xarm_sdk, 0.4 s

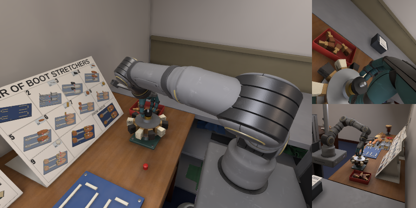R 416 -41 131, 2 1 -100, -28 -96 -1, 42, tips 13 12 104, 20 66 105, 5 66 105. Base. Camera 209 430 486, 30 -80 -53, -92 -38 6
arm.set_servo_cartesian([416.0, -41.2, 130.8, -179.3, -0.9, -16.2])
arm.set_gripper_position(438)
arm.move_thumb(13.0, 12.1, 104.4)
arm.move_index(20.1, 66.1, 105.0)
arm.move_middle(5.4, 66.3, 105.1)
base.move(0.0, 0.0, 0.0)

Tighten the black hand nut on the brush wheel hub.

arm.set_servo_cartesian([416.0, -41.6, 132.3, -179.2, -0.8, 36.3])
arm.set_gripper_position(436)
arm.move_thumb(13.3, 11.6, 104.3)
arm.move_index(20.1, 66.2, 105.0)
arm.move_middle(5.4, 66.4, 105.0)
base.move(-0.1, 0.0, 0.0)
